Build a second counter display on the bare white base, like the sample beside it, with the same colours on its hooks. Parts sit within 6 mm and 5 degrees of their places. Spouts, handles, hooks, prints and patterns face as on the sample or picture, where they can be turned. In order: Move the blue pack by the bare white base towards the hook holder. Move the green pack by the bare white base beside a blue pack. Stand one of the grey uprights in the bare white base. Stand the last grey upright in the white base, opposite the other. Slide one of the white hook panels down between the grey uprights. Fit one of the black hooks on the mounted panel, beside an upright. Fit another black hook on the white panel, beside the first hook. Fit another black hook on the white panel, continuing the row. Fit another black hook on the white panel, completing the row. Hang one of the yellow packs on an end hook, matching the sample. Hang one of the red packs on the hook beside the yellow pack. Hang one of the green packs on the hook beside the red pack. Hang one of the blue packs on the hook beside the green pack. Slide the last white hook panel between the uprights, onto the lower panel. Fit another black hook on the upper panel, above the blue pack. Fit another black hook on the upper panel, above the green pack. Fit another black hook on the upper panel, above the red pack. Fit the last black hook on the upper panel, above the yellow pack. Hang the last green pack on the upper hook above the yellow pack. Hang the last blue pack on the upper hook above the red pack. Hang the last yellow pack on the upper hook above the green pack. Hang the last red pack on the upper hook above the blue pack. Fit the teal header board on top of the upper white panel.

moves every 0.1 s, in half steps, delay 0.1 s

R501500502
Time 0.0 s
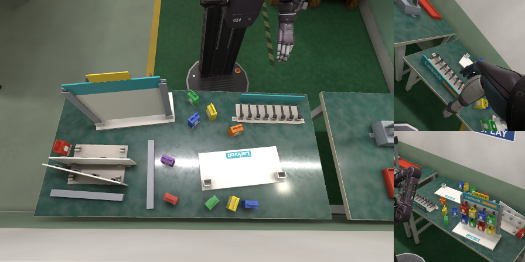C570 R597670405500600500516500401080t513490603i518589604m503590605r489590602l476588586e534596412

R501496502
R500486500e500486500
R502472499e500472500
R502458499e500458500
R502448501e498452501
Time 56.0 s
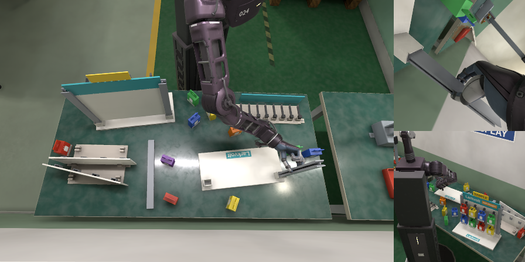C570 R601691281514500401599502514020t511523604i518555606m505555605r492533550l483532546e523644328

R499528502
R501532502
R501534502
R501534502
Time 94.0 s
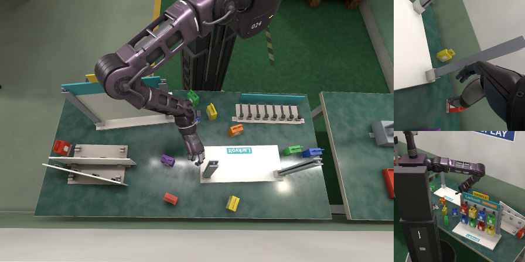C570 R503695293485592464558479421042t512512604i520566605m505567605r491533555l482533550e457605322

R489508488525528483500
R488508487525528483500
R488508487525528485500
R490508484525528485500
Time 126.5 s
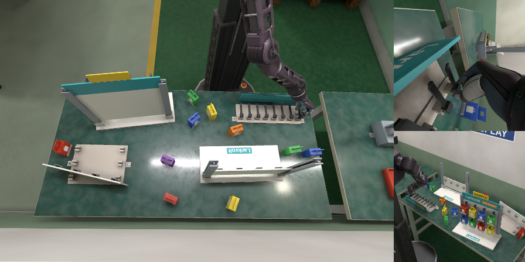C570 R636720352499582443600500499003t513527604i513549605m505537559r492534553l482533548e561639374

R482440478m500500497r500500498l500500498
R470450458
R460462442502498501500t502524490m500500497r500500498l500500498
R456472433
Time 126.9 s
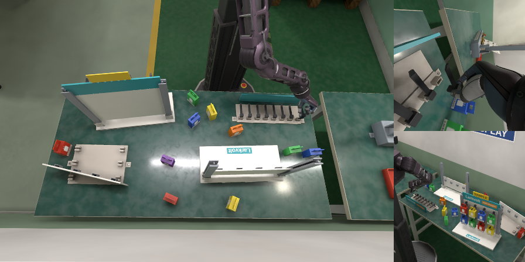C570 R632709346499582443600500499003t513527604i513549605m505537556r492534551l482533546e552635365

R453474432
R454476434m500501498r500501498l500501499
R454476434502498499500e461462461
R454476434e465458462
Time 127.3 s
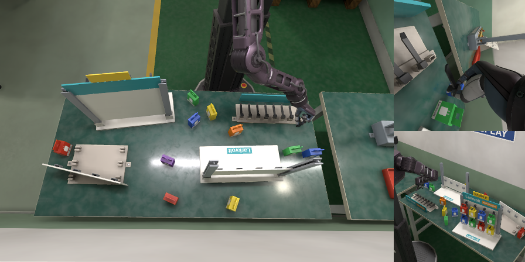C570 R622704333499583444600500500004t512527604i513549605m506537554r492534548l482534544e543628357

R451474432e466458465
R452474434502500501500r499501499l500501499e468462471
R454474434e471462475
R454474434502498501500
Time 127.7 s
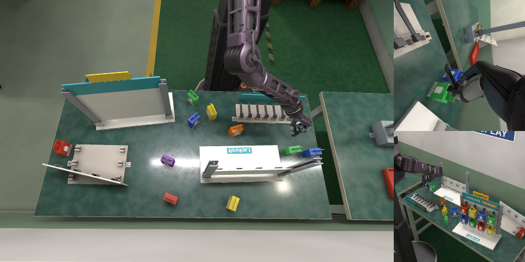C570 R613699319500584445600500500004t512527604i513549605m506538553r492535547l482535543e537620351

R454474435
R454474434
R454474434
R454474434501498502500
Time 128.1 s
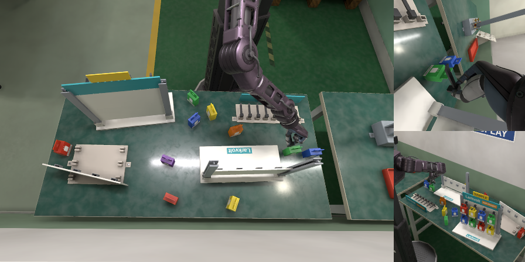C570 R603695306500584446600501501004t512527604i513549605m506538553r491535547l482535543e533613347

R454474434502498501500
R454474435
R457474437
R464476447
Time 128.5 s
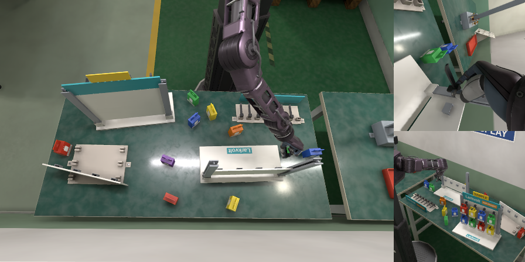C570 R594690293500585447600501502004t512527604i513549605m506538553r491535547l482535543e532606344

R473482460500498500500
R484490479
hold
R501498502
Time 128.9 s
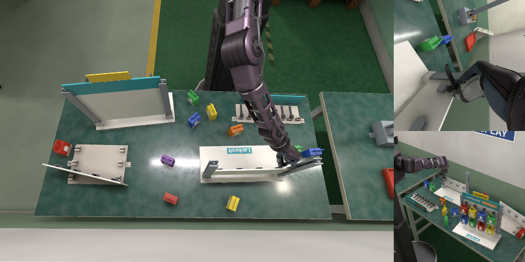C570 R589687285501585447600501504004t512527604i513549605m506538553r491535547l482535543e533604343

R501498502
hold
R502500501500502500500
R504504499501504498500
R504508499501504496500
R504508499
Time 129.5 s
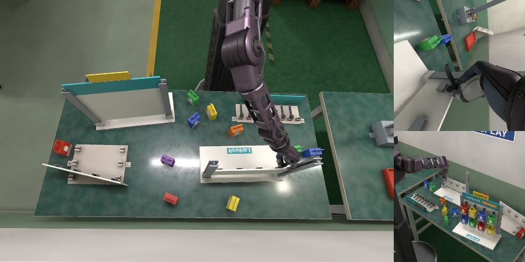C570 R589688285501585447600500501004t512527604i513549605m506538553r491535547l482535543e534605344

R502508499
R502510501
R501510502
R501512504
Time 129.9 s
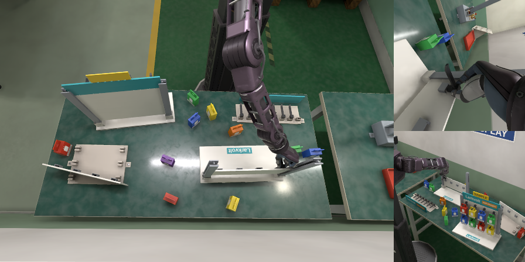C570 R589690284502585447600499501004t512527604i513549605m506538553r491535547l482535543e535607344

R501510502
R502510501
R502508501
R501510504t504523490r500501500
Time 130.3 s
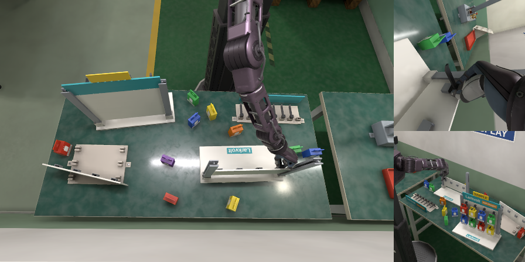C570 R589692284502585447600499501004t512527604i513549605m506538553r491535547l482535543e537610345

R501510504
R501508502
R501506502
hold
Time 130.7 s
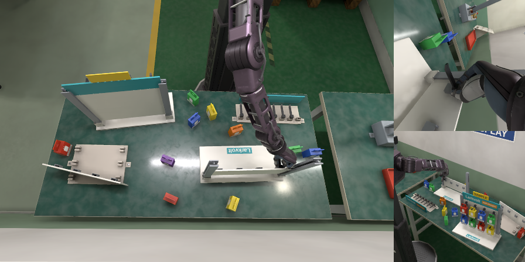C570 R589694284502585447600499501004t513527604i513549605m506538553r491536547l482535543e538611346

hold
hold
Rt502518494i503482493
Rt501506498i501494498
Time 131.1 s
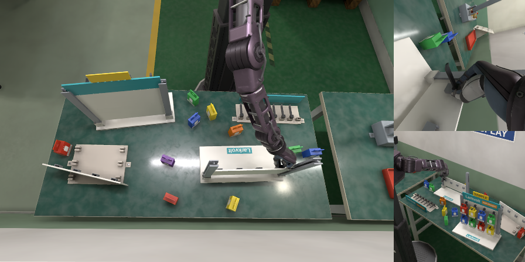C570 R589694284502585447600499501004t513527604i513549605m506538553r491536547l482535543e538612346

Rt500499500i500501500
Rt501497500i500503500
Rt501495500i500504500
Rt500493500i499507499m500498503r500500501l500498502
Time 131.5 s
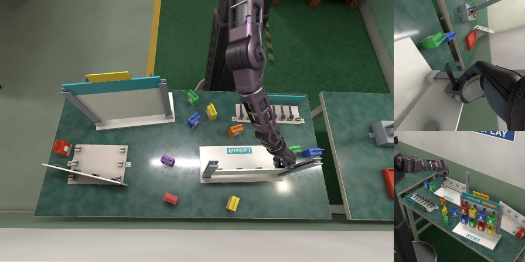C570 R589694284502585447600499501008t513524604i513552605m506538553r491536547l482535543e538612346

Ri500508499m500499503r500498505l501498503
Rt499498501m500499506r500499504l500499505
R503494503i500501500m500500505l500500503
R502480514t500501500i500499501m500500505r500498503l500500501
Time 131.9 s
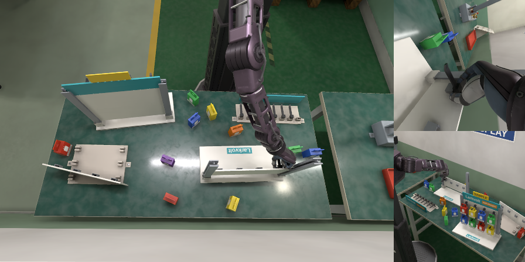C570 R589694285502585447600499501016t513519605i513560604m506536558r492535551l482533547e538612346

R503464526t500501500m500500504r500498503l500500501
R515452544498500501500m500500502r500499504
R532452560496500501500m500500502r500500502
R551460578494500502500r500501501l500500501
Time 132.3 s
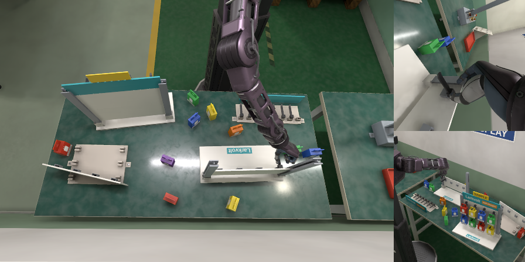C570 R592687292501584446600499501014t513520605i513558605m506536562r492533555l482533548e529605344

R563470589495500503500e491490498
R561474598493498506500l501500501e505490497
R553468600494498508500
R540466605492498510500
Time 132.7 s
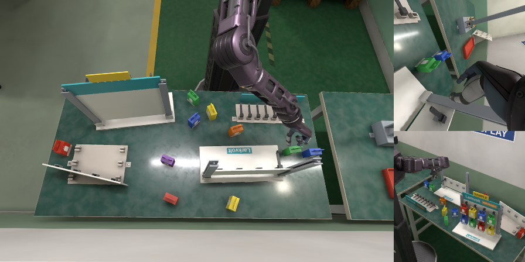C570 R603681309498582443600503502014t513520605i513558605m506536563r492534555l482533549e528602343

R530468608493498512500l500500501
R526488607493498512500
R530514606494498508500
R536544598495500503500e544560519
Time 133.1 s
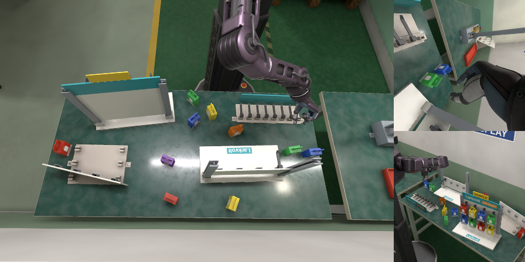C570 R608678330494579439599510502014t513520605i513558605m506536563r492534555l482533550e532605344

R537564587494500500500e549574531
R539578577493502496500e550582541
R539584568494502493500e544586550
R539590564494502491500
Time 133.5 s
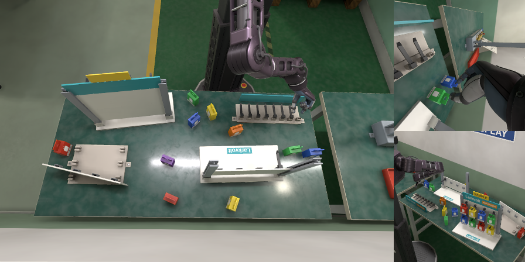C570 R616692345495576436600508501014t513520605i513558605m506536563r492534555l482533550e542620351

R540590560494502491500e532594576
R537586554494502491500
R532580550496502491500
R524564537496502493500
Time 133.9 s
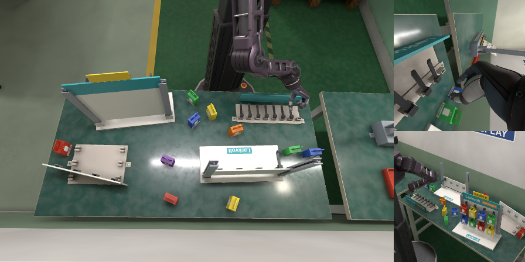C570 R623709356498574433600502499014t513520605i513558605m506536563r492534555l482533550e549636366

R519546526
R512524513499500498500
hold
R501500502
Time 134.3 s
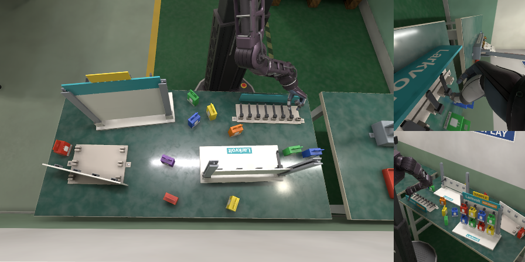C570 R626715359499573432600500499014t513520605i513558605m506536563r492534555l482533550e552641372

hold
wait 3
R501502498
hold
hold
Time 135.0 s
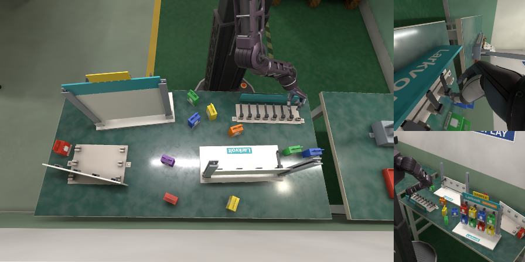C570 R626715359499573432600500499014t513520605i513558605m506536563r492534555l482533550e552641372

hold
R500514485
R501528471
R499534465
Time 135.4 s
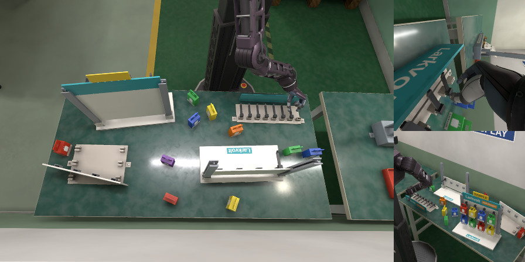C570 R626718356499573432600500499014t513520605i513558605m506536563r492534555l482533550e553641373

R501530473
R500518485
R500508494
hold
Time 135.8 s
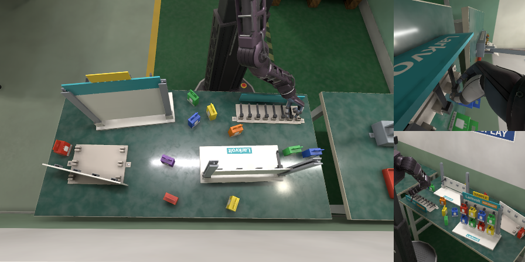C570 R626722352499573432600500499014t513520605i513558605m506536563r492534555l482533550e555642374

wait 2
Rt500506500i500495500
R501500502
Rt500506500i500494500
Rt500505500i500494500
